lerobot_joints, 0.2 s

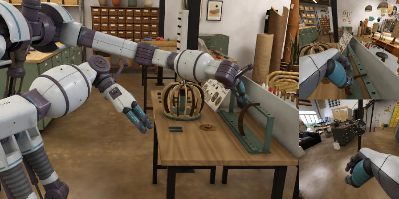R joints 61 55 -58 137 18 -104 136, 607 -225 1063, 53 25 -81, 44 -90 0, 15, tips 21 40 154, 33 75 155, 9 75 155. L joints 88 20 -74 52 19 -100 146, 971 314 1028, 52 25 -82, 31 -95 -9, 14, tips 21 -40 153, 34 -75 154, 9 -75 154. Torso joints 530. Base. Camera 826 -1150 1437, -20 94 -29, 98 22 2
{"right_j1.pos": 61.1, "right_j2.pos": 55.4, "right_j3.pos": -58.3, "right_j4.pos": 136.9, "right_j5.pos": 17.7, "right_j6.pos": -104.4, "right_j7.pos": 136.0, "right_grip.pos": 12, "right_thumb_x.pos": 21.3, "right_thumb_y.pos": 40.2, "right_thumb_z.pos": 153.5, "right_index_x.pos": 33.4, "right_index_y.pos": 75.2, "right_index_z.pos": 154.8, "right_middle_x.pos": 9.4, "right_middle_y.pos": 75.5, "right_middle_z.pos": 155.0, "left_j1.pos": 88.0, "left_j2.pos": 19.8, "left_j3.pos": -74.0, "left_j4.pos": 52.5, "left_j5.pos": 19.2, "left_j6.pos": -99.9, "left_j7.pos": 145.8, "left_grip.pos": 12, "left_thumb_x.pos": 21.3, "left_thumb_y.pos": -40.3, "left_thumb_z.pos": 153.0, "left_index_x.pos": 33.7, "left_index_y.pos": -75.1, "left_index_z.pos": 154.1, "left_middle_x.pos": 9.0, "left_middle_y.pos": -75.3, "left_middle_z.pos": 154.1, "t1.pos": 530.3, "forward.pos": 0.0, "left.pos": 0.0, "turn_left.pos": 0.0}

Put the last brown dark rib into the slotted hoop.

{"right_j1.pos": 61.0, "right_j2.pos": 55.5, "right_j3.pos": -58.3, "right_j4.pos": 136.9, "right_j5.pos": 17.7, "right_j6.pos": -104.2, "right_j7.pos": 136.0, "right_grip.pos": 12, "right_thumb_x.pos": 21.4, "right_thumb_y.pos": 39.7, "right_thumb_z.pos": 153.3, "right_index_x.pos": 33.4, "right_index_y.pos": 75.1, "right_index_z.pos": 154.9, "right_middle_x.pos": 9.4, "right_middle_y.pos": 75.5, "right_middle_z.pos": 155.0, "left_j1.pos": 88.0, "left_j2.pos": 19.8, "left_j3.pos": -74.1, "left_j4.pos": 52.4, "left_j5.pos": 19.3, "left_j6.pos": -99.7, "left_j7.pos": 145.7, "left_grip.pos": 12, "left_thumb_x.pos": 21.3, "left_thumb_y.pos": -40.2, "left_thumb_z.pos": 153.0, "left_index_x.pos": 33.8, "left_index_y.pos": -75.3, "left_index_z.pos": 154.2, "left_middle_x.pos": 9.0, "left_middle_y.pos": -75.3, "left_middle_z.pos": 154.0, "t1.pos": 530.3, "forward.pos": 0.0, "left.pos": -0.1, "turn_left.pos": 0.0}
